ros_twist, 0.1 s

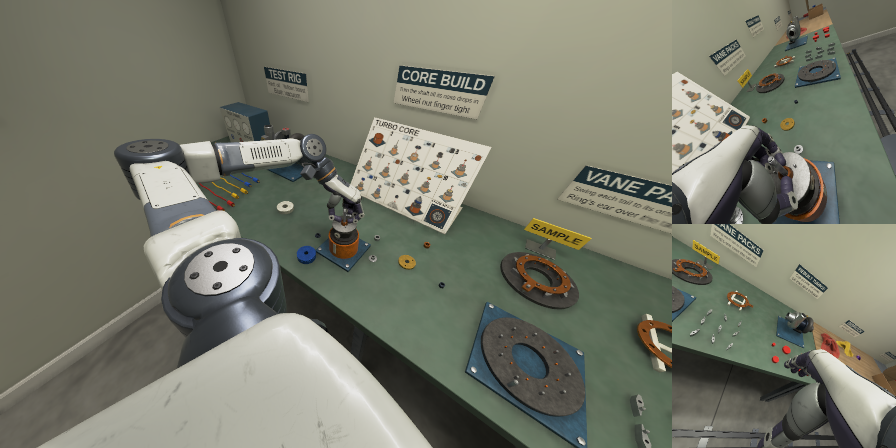R 342 -523 1176, 0 0 -100, 100 0 0, 96, tips 15 -12 123, 21 106 124, 4 106 125, -13 107 122, -28 104 102. L 377 452 978, -15 -19 -97, -77 64 0, 8, tips 17 -28 107, 18 -58 109, 6 -45 63, -10 -42 56, -22 -42 51. Base. Head 57 43. Camera 95 69 1423, 40 61 -69, 84 -54 0

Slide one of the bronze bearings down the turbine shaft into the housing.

right_twist: {linear: {x: 0.000, y: 0.000, z: 0.000}, angular: {x: 0.00, y: 0.00, z: 0.00}}
right_gripper: {position: 0.096}
right_thumb: {thumb_x: 0.000, thumb_y: 0.000, thumb_z: 0.000}
right_index: {index_x: 0.000, index_y: 0.000, index_z: 0.000}
right_middle: {middle_x: 0.000, middle_y: 0.000, middle_z: 0.000}
right_ring: {ring_x: 0.000, ring_y: 0.000, ring_z: 0.000}
right_little: {little_x: 0.000, little_y: 0.000, little_z: 0.000}
left_twist: {linear: {x: -0.001, y: 0.001, z: -0.007}, angular: {x: 0.00, y: 0.00, z: 0.00}}
left_gripper: {position: 0.000}
left_thumb: {thumb_x: 0.000, thumb_y: 0.000, thumb_z: 0.000}
left_index: {index_x: 0.000, index_y: 0.000, index_z: 0.000}
left_middle: {middle_x: 0.000, middle_y: 0.000, middle_z: 0.000}
left_ring: {ring_x: 0.000, ring_y: 0.000, ring_z: 0.000}
left_little: {little_x: 0.000, little_y: 0.000, little_z: 0.000}
cmd_vel: {linear: {x: 0.000, y: 0.000}, angular: {z: 0.00}}
head: {pan: 0.00, tilt: 0.00}
